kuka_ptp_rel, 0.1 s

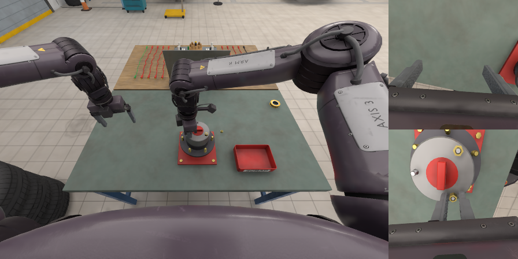R joints 105 6 -111 90 -70 14 73, 458 24 183, 0 0 -100, -98 -19 0, 19. L joints 122 52 -131 99 -72 16 -38, 494 322 216, 0 0 -100, 18 -98 0, 110. Torso joints 784. Base. Head 0 55. Camera 129 2 684, 57 0 -82, 0 -100 0

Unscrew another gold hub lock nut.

R: PTP_REL {A1 0.28, A2 -0.04, A3 -0.17, A4 0.13, A5 0.14, A6 0.27, A7 12.74}
L: PTP_REL {A1 0.08, A2 0.01, A3 0.02, A4 0.02, A5 -0.08, A6 0.04, A7 0.00}
